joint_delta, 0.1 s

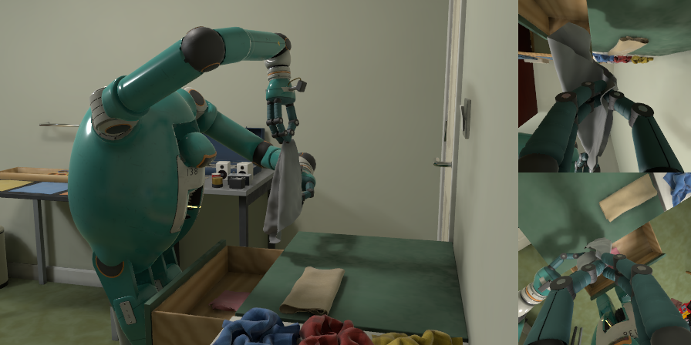R joints 116 48 -79 101 104 -100 -167, 425 -95 1134, 15 -21 -97, -46 -88 13, 0, tips 0 -9 146, 12 3 148, -12 4 146. L joints 46 43 -47 101 -65 35 30, 441 -38 962, 10 -96 -24, 99 10 0, 0, tips 0 4 147, 12 -5 148, -12 -5 147. Torso joints 487. Base. Camera 758 -1509 1299, -27 95 -17, 96 27 -1

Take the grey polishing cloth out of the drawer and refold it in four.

R495508503497507505516500t500514493i500487494m500491496 L524524483516483497542500t500483492i500515493m500511495 B500500500
